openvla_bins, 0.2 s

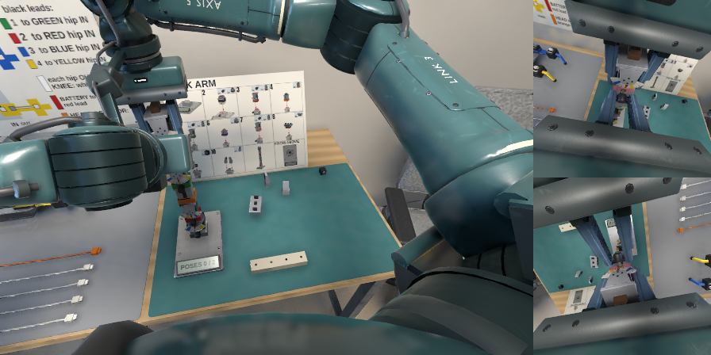R -176 -73 429, 2 72 69, -98 15 -13, 36. L -169 -42 411, -15 -15 98, 98 -12 13, 21. Base. Head -30 45. Camera 562, 0 -71 -71

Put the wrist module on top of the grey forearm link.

128 128 128 128 128 128 59 129 132 124 128 128 128 64 128 128 128 128 128
